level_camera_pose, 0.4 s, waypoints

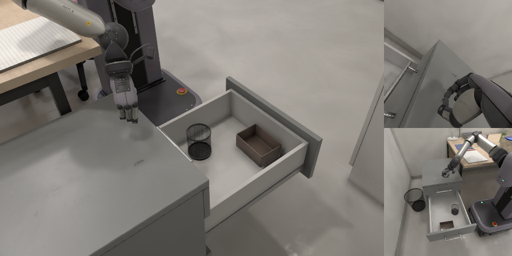R -176 584 656, -2 100 0, 22 0 -98, 0, tips 15 32 90, 16 45 91, 5 38 54, -8 36 48. Camera 1213, -4 69 73, 100 6 0
R456646414498600500522500402000t500500500i500500500m500500500r500500500

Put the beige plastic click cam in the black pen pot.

R475654435494600499502499400000t501504498i501497498
